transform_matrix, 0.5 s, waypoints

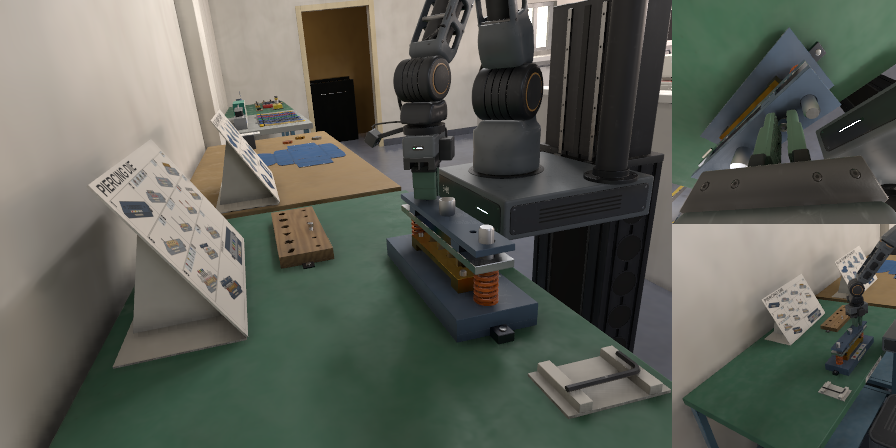R 315 169 144, 0 0 -100, -56 -83 0, 11. Base. Camera 592 870 371, -14 -93 -34, -98 19 -11
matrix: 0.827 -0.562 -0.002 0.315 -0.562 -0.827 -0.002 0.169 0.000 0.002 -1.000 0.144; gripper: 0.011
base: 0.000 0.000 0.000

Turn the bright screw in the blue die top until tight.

matrix: -0.194 -0.981 -0.002 0.316 -0.981 0.194 0.002 0.169 -0.001 0.002 -1.000 0.143; gripper: 0.000
